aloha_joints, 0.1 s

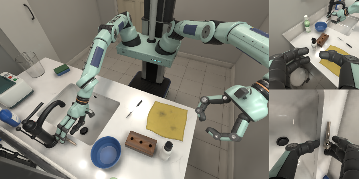R joints -21 79 -20 34 -38 44 24, 956 -45 -8, 65 -10 -75, 76 -2 65, 40, tips 0 6 166, 15 69 179, -15 69 179. L joints 26 51 -8 23 1 105 -22, 784 496 222, 49 -52 -69, -73 -69 0, 26, tips 0 26 158, 15 -24 160, -15 -23 160. Torso joints 448. Camera 1063 386 649, -58 -31 -75, -44 90 -3
[0.460, 0.890, -0.144, 0.398, 0.023, 1.834, -0.378, 0.17, 0.000, 0.026, 0.158, 0.015, -0.024, 0.160, -0.015, -0.023, 0.160, -0.366, 1.383, -0.344, 0.594, -0.662, 0.768, 0.417, 0.26, 0.000, 0.006, 0.166, 0.015, 0.069, 0.179, -0.015, 0.069, 0.179, 0.448]

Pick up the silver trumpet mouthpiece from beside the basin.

[0.460, 0.891, -0.144, 0.396, 0.022, 1.835, -0.378, 0.16, 0.000, 0.024, 0.158, 0.015, -0.022, 0.160, -0.015, -0.022, 0.160, -0.366, 1.384, -0.344, 0.592, -0.662, 0.769, 0.415, 0.16, 0.000, 0.006, 0.166, 0.015, 0.051, 0.180, -0.015, 0.054, 0.179, 0.448]
